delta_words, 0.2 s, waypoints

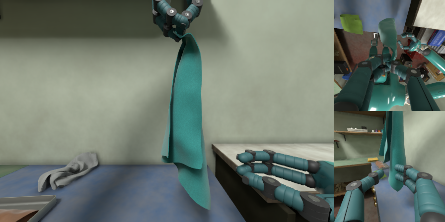R 129 103 178, -94 -4 33, 33 -4 94, 23, tips 0 -20 145, 12 19 146, -12 20 146. L 23 -133 209, 14 96 -24, 99 -12 9, 0, tips 0 0 144, 12 -4 147, -12 2 145. Base. Head 0 3. Camera 1112, 0 5 100, 100 0 0

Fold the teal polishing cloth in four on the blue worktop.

R left 21 near 6 tipaway 1 cw 5 tipleft 5 open 3t500498501i500502500m500501501 L right 0t500482489i500519490m500512493 B500500500 E500500
